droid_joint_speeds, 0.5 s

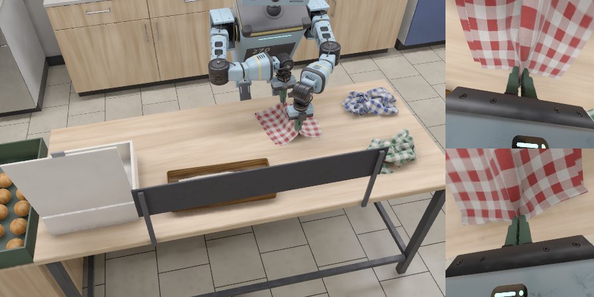R joints 119 18 -89 113 84 -91 95, 416 -18 61, 7 1 -100, -1 -100 -1, 2. L joints 121 -4 -93 43 93 -88 -133, 630 -10 64, 0 0 -100, 0 100 0, 7. Torso joints 364. Base. Camera 1966 -582 1386, -69 11 -71, 19 98 -3

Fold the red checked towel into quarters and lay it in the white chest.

[0.15, 0.01, 0.11, 0.00, 0.21, -0.08, -0.04, 1.00, 0.14, 0.01, -0.02, 0.03, 0.11, -0.07, 0.03, 0.96, -0.001, 0.000, 0.000, 0.000]
